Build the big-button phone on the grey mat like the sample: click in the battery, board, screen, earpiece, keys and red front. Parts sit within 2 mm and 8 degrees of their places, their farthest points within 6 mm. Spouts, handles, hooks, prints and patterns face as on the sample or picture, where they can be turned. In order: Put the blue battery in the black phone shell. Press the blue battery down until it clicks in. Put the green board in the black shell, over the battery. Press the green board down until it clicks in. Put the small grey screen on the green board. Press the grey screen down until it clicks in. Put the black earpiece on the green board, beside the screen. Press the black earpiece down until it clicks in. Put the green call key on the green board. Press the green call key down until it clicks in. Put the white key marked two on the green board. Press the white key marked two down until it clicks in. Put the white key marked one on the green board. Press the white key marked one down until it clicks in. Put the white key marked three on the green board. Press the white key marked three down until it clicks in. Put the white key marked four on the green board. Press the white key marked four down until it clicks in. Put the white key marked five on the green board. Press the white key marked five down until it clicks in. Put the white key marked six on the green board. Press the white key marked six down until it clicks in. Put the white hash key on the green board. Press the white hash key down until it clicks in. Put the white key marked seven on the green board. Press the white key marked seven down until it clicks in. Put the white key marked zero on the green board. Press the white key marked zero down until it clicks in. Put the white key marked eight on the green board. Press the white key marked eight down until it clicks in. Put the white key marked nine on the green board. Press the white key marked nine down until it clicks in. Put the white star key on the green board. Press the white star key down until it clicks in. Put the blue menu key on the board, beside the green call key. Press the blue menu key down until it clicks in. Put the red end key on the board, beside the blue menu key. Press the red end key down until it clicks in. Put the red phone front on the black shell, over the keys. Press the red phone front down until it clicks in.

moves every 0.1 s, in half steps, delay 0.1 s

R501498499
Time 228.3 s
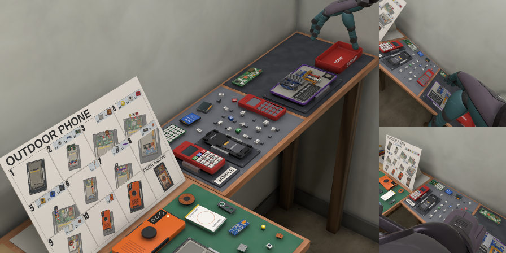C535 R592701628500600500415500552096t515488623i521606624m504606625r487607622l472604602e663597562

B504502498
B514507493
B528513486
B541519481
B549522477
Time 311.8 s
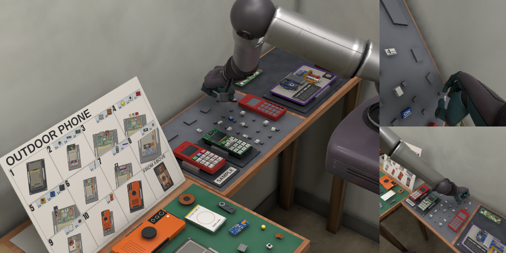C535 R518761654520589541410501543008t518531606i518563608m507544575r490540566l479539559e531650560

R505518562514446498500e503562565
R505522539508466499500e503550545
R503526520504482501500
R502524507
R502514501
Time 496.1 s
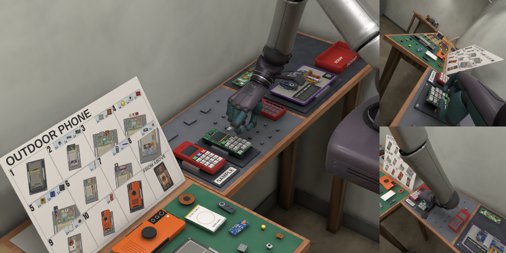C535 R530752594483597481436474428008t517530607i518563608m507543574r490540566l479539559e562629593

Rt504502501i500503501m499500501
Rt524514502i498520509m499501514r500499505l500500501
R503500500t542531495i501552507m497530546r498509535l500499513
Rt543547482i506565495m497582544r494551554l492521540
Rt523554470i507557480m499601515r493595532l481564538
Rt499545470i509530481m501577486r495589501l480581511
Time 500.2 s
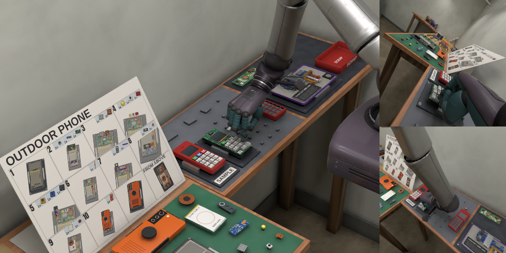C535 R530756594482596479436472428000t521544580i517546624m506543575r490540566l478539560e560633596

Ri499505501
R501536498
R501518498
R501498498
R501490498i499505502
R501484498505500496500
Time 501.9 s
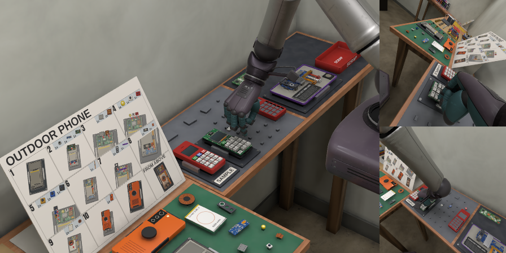C535 R531752595500600499433500425000t521544585i517552626m506543575r490540566l478539560e558623581

Rt495449534i499547497
Rt497454515i501532495
Rt499471500i501516496
hold
hold
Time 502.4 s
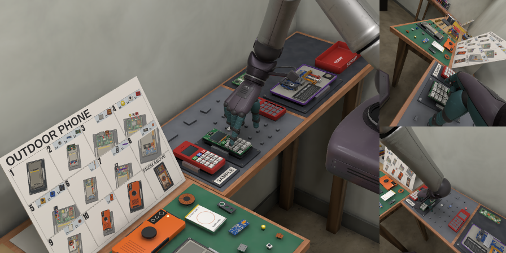C535 R531753595500600499433500425069t516490624i515605624m506543575r490540566l478539560e558623581

hold
R500490503t499513501i499491501
R497484510t499516501i499489502
R492486524499498502500t500514499i500487501
R488496536498498503500t500509493i500488492
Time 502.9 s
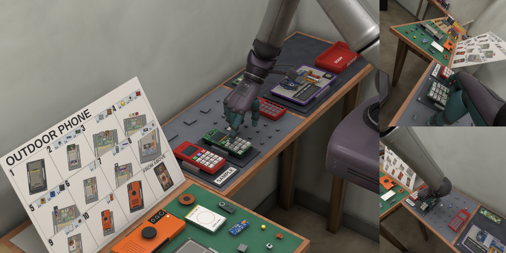C535 R530751597500600499434499425051t515503624i515594626m506543575r490540566l478539560e558622581

R486504545498498503500t500511486i500489489
R485510546498498503500t501510484i501489483
R485512546498498503500t501511489i501490489
R484512543496498505500t501512494i501490493
R485512546496498505500t501510498i502490498
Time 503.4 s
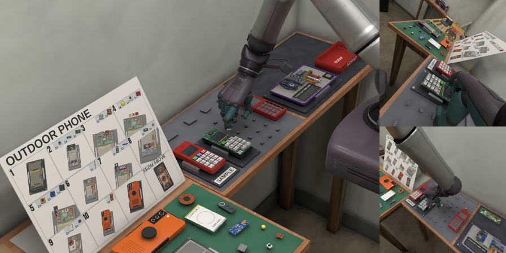C535 R526753607497600497435496424024t516520607i516575608m506543575r490540566l478539560e556628587

R484512543496496505500t501510499i501488500
R484514543i501490501
R484516543498498503500i500495500
R488522536496498502500t500503500
R491528528t500496499i501496498m500500499r500500499l501501499
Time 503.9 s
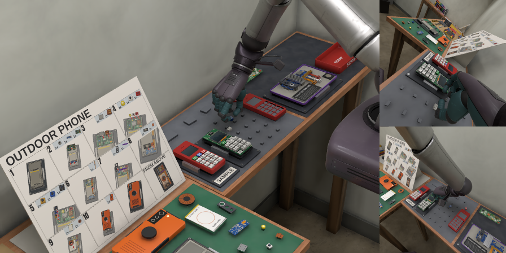C535 R523756616495600495437493423008t517530606i518563608m506543574r490540566l478539560e555634592

R494532518t500499500i500498500m500501500r501500500l501500500
R497534510t500502500
R500536503r500500501
R502536501t500501500i500499500e501526518
R503534500t501501499i501497498m500500499r500500499l500501499e501526518
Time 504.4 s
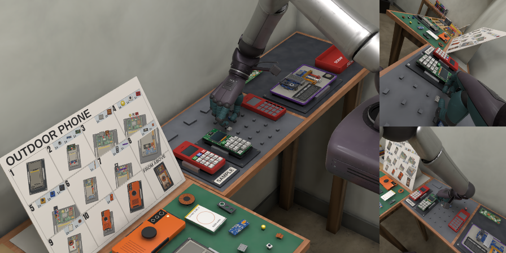C535 R522764619495600493437492423006t517531606i518562608m506544574r490540566l479539560e554644597

R503528500t500501500i500499500m500500501r500499500l500501500e500522513
R503518500t500502499i500498499m501500500r500500499l500500499
R501508498t500501501i500501501m500500501r500500501l500500501
Ri500501500
hold
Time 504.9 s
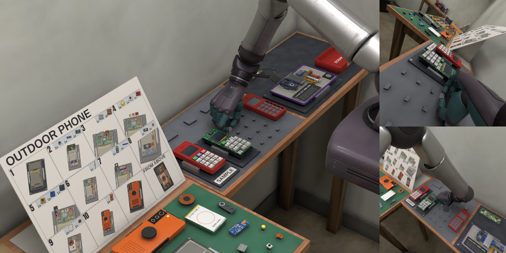C535 R522768619495600493437492423004t518533606i518560608m506544574r490540566l479539560e554646599

hold
hold
hold
Rt500505499i500495500
hold
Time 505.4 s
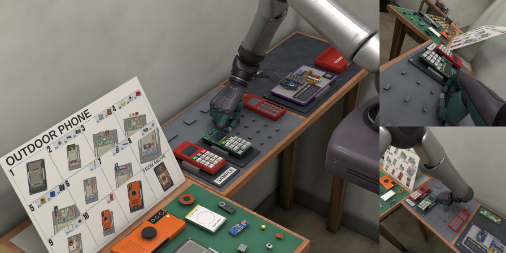C535 R522768619495600493437492423005t518533607i518561608m506544574r490540567l479539560e554646599

Rt500502500i500498500
Rt500501498i500498498m500500499r500500499l500500499
Rt501503498i501496497m500500497r500500497l501500497
hold
R501492498m500500497r500500497l501500497
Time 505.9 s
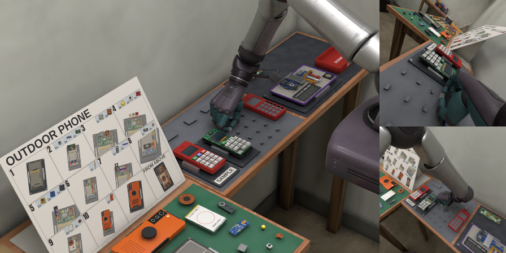C535 R522768619495600493437492423003t518534606i518560608m506544572r490540565l479539558e554646599

R503476500m500500497r500500497l500500497
R503458487t500504498m500500497r500500497
R508440463m500500497r500500497l500500498
R512442431m500500497r500500497l500501498
R516456407500502500500
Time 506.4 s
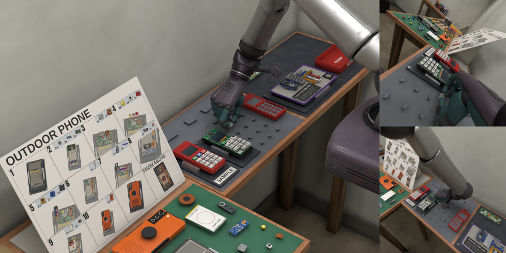C535 R523759614495600494437492423003t518534606i518560607m506544567r490540560l479540554e555637594

R518472391499502502500m500501497r500501498l500501498
R521482385499504502500
R520486392
R519490406r499501499
R514498433
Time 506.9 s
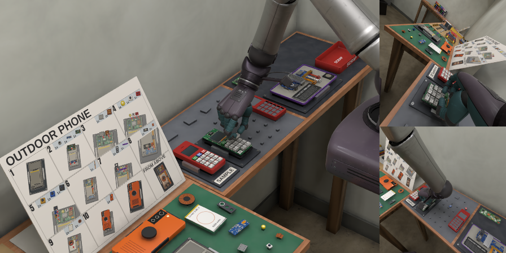C535 R526755592494600494436491424004t518534606i518560607m506545564r491541558l478541552e556627585

R509512456
R505522476
R503526490
R502520497500502500500
hold
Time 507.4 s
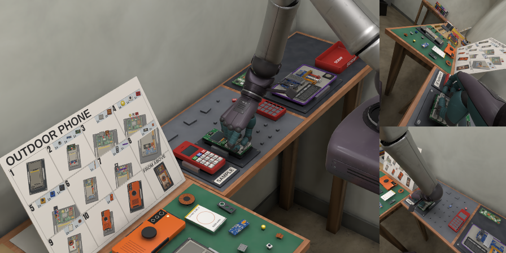C535 R527758584494600493436491424004t518534606i518560607m506545564r490542557l478541552e556626583

hold
R503500500
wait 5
R503500500500494500500
R503500500500490500500
hold
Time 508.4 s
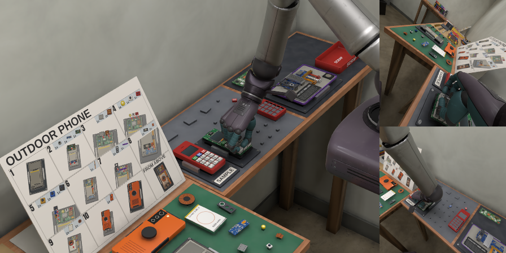C535 R527759584494600494435491424004t518534606i518560607m506545564r490542557l478541552e555628584

hold
R503498500500498500500
hold
hold
hold
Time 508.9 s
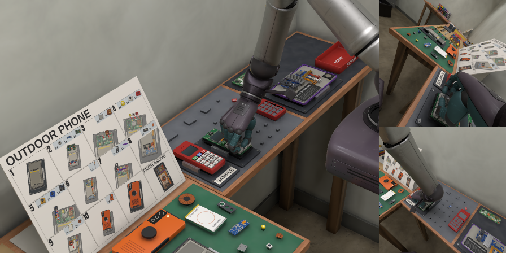C535 R527759584495600493439492422004t518534606i518560607m506545564r490542557l478541552e555628584

hold
Rt500502499i500498499
Rt500499500i500499500
Rt500498500i500502500
Rt500498500
Ri500503500m500500502r500500502l500500501
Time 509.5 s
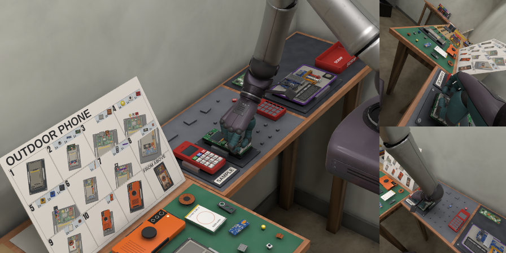C535 R527759584495600493439492422006t518532606i518561607m506545564r490542557l478541552e555628584

Rm500499505r500500503l500499504
Rm500499507r500499503l500499503
Rm500500506r500500502
Rm500500505r500500502l500500502
Rm500500502r500500502
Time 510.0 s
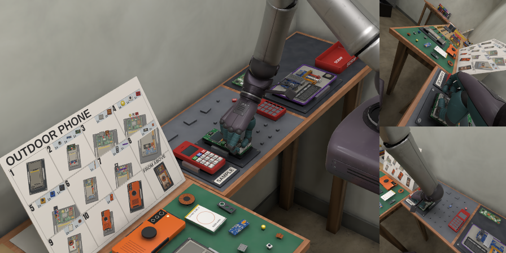C535 R527759584495600493439492422007t518532606i518563608m506544572r490541561l478540555e555628584

Rm500500502r500500502
Rr500500502l501500502
R502494501r500500502
R502482501499500502500r500500502
R504472505492500507500l500500501
R506466512482500514500r500499501
